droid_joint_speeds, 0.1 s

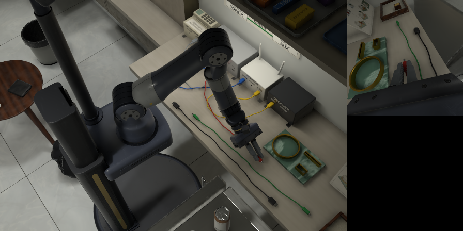R joints 25 61 105 74 -47 -18, 393 -328 44, 4 -79 -61, -100 -5 0, 11. Torso joints 536. Camera -165 -816 1418, 24 51 -83, 84 -54 -9

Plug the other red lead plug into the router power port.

[-0.09, -0.45, 0.42, -0.55, 0.15, 0.03, 1.00, 0.000]
